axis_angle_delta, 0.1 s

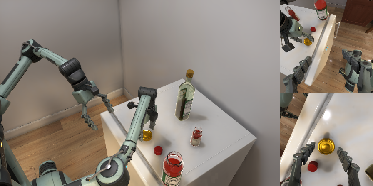R 670 -90 32, 0 0 -100, 94 33 0, 76. L 491 -38 179, 24 -42 -88, -86 -51 0, 100. Camera 317 -608 832, 39 64 -66, 85 -52 0

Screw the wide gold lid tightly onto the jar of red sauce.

right position: 0.0 0.0 -1.1; rotation: -0.01 0.14 -0.99 0.5; gripper: 4.8
left position: 0.0 0.0 0.0
